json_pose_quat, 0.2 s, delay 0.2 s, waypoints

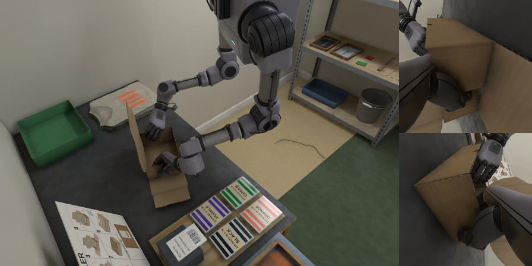R 427 -113 39, 63 9 -77, -2 99 10, 18, tips 14 33 123, 22 67 125, 5 65 125, -12 63 122, -31 63 109. L 424 99 27, 79 -3 -62, 7 100 4, 0, tips 16 -44 122, 21 -57 126, 5 -53 125, -11 -49 122, -28 -48 109. Base. Camera 381 862 978, -14 -70 -70, -97 25 -6
{"right": {"position": [0.427, -0.113, 0.039], "rotation": [0.332, 0.009, 0.942, 0.052], "gripper": 0.018, "thumb": [0.014, 0.033, 0.123], "index": [0.022, 0.067, 0.125], "middle": [0.005, 0.065, 0.125], "ring": [-0.012, 0.063, 0.122], "little": [-0.031, 0.063, 0.109]}, "left": {"position": [0.424, 0.099, 0.027], "rotation": [0.437, 0.039, 0.898, 0.004], "gripper": 0.000, "thumb": [0.016, -0.044, 0.122], "index": [0.021, -0.057, 0.126], "middle": [0.005, -0.053, 0.125], "ring": [-0.011, -0.049, 0.122], "little": [-0.028, -0.048, 0.109]}, "base": [0.000, 0.000, 0.000]}

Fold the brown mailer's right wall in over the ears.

{"right": {"position": [0.425, -0.113, 0.037], "rotation": [0.332, 0.021, 0.938, 0.094], "gripper": 0.002, "thumb": [0.019, 0.054, 0.116], "index": [0.021, 0.054, 0.121], "middle": [0.005, 0.057, 0.122], "ring": [-0.012, 0.059, 0.121], "little": [-0.031, 0.061, 0.109]}, "left": {"position": [0.421, 0.099, 0.020], "rotation": [0.444, 0.041, 0.895, 0.001], "thumb": [0.019, -0.072, 0.107], "index": [0.019, -0.034, 0.115], "middle": [0.005, -0.043, 0.120], "ring": [-0.011, -0.045, 0.120], "little": [-0.029, -0.048, 0.109]}, "base": [0.000, 0.000, 0.001]}
